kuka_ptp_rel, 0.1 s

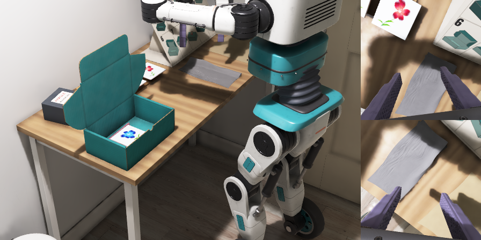R joints 89 21 -89 102 -91 91 -146, 411 -39 157, 0 0 -100, 74 -68 0, 75. L joints 88 27 -88 92 -92 92 -68, 480 105 156, 1 1 -100, 73 -68 0, 75. Torso joints 373. Base. Camera -956 1413 1106, 61 -55 -57, -67 -74 0

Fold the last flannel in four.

SET_base({forward 0.0, left 0.0, turn_left -0.54})
